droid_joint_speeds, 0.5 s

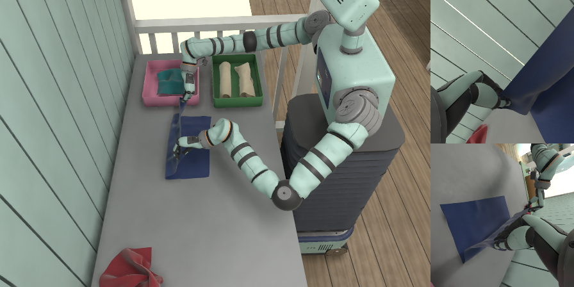R joints 61 35 -31 77 104 -91 -48, 603 -116 127, 40 0 -92, -20 98 -9, 0, tips 12 34 106, 17 42 105, 2 43 106. L joints 50 43 -46 105 28 -84 88, 613 168 120, 44 8 -89, -90 0 -44, 0, tips 12 -33 106, 16 -40 105, 3 -40 106. Torso joints 238. Base. Camera 483 920 1067, 0 -65 -76, -100 2 -2

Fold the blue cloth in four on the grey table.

[-0.19, 0.05, -0.03, 0.22, -0.02, 0.03, 0.06, 1.00, 0.000, 0.000, 0.000, 0.000, 0.000, 0.000, 0.000, 0.000, 0.000, -0.19, 0.02, -0.02, 0.14, -0.16, 0.03, 0.08, 1.00, 0.000, 0.000, 0.000, 0.000, 0.000, 0.000, 0.000, 0.000, 0.000, 0.000, 0.000, 0.000, 0.000]
